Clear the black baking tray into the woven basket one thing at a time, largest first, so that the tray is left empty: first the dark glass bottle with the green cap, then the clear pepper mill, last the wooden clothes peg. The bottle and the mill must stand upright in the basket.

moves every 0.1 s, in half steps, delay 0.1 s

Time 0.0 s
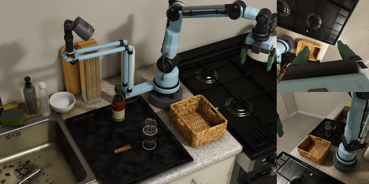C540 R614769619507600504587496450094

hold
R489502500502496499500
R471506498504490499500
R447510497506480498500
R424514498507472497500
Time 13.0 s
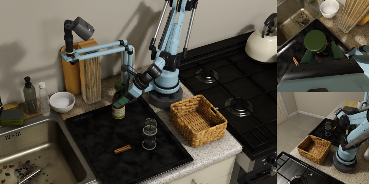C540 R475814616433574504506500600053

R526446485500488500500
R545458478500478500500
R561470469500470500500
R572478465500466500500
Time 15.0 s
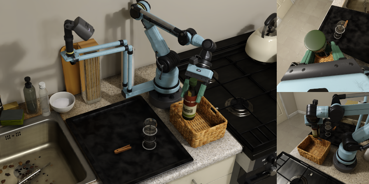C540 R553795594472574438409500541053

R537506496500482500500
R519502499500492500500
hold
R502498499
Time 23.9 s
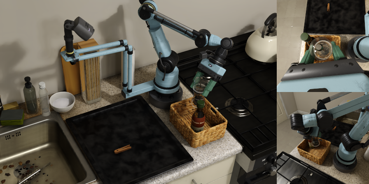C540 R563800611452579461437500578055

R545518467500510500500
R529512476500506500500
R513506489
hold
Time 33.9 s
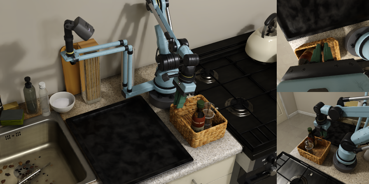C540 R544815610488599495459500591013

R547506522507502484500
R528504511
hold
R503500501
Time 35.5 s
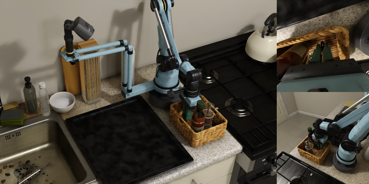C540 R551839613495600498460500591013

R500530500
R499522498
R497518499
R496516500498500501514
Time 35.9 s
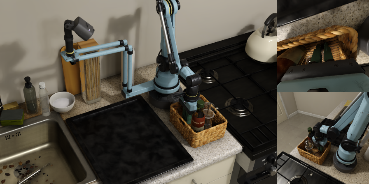C540 R551843613495600498460500591013

hold
R496508500501500502500
hold
hold
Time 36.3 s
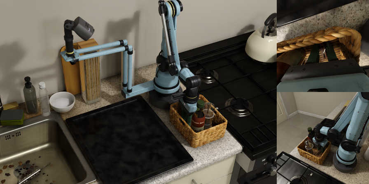C540 R551845613495600498460500591027

hold
R500486500
R500470500
R500452500
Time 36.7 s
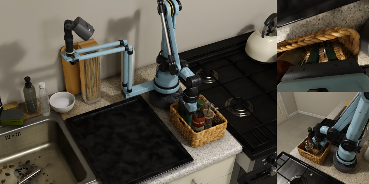C540 R551842613495600498460500591027

R502438499
R503426501
R503420501500500500540
R505414502500500500540
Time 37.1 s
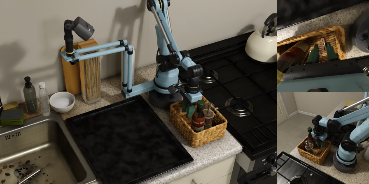C540 R551826613495600498460500591027

R510408505500500500540
R516400509500500500540
R521394509500500500540
R521398509500500500537
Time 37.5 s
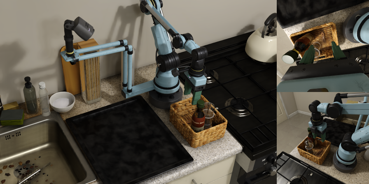C540 R554805615495600498460500592072

R518406508
R516424507
R512448504
R507470502
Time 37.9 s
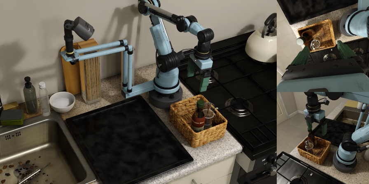C540 R557788616495600498460500592094

hold
hold
hold
hold
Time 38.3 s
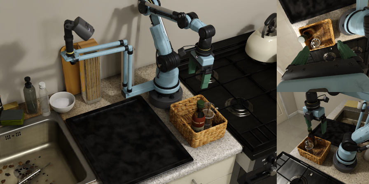C540 R558787617495600498460500592094

hold
hold
hold
hold
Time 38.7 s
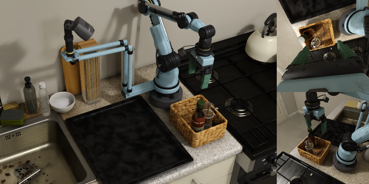C540 R558787616495600498460500592094

hold
hold
hold
hold
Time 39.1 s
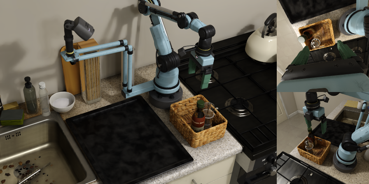C540 R558787616495600498460500592094

done
